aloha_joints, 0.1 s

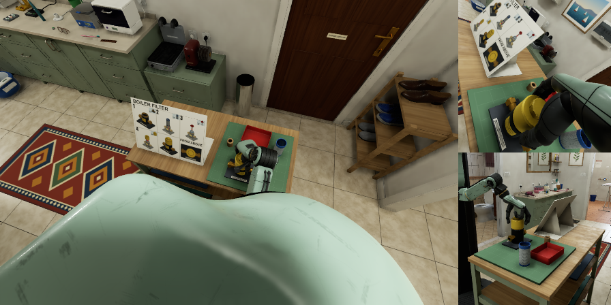R joints -25 -5 119 19 -83 -30, 427 252 1016, -1 0 -100, 53 85 -1, 84, tips 19 4 148, 31 107 150, 8 107 150, -13 49 80. Torso joints 837. Camera 80 43 1800, 37 32 -87, 65 -76 0
[-0.431, -0.086, 2.074, 0.340, -1.443, -0.530, 0.73, 0.019, 0.004, 0.148, 0.031, 0.107, 0.150, 0.008, 0.107, 0.150, -0.013, 0.049, 0.080, 0.837]

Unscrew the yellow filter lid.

[-0.518, -0.134, 2.117, 0.140, -1.352, -0.210, 0.73, 0.019, 0.004, 0.148, 0.031, 0.108, 0.150, 0.008, 0.107, 0.150, -0.013, 0.049, 0.079, 0.837]
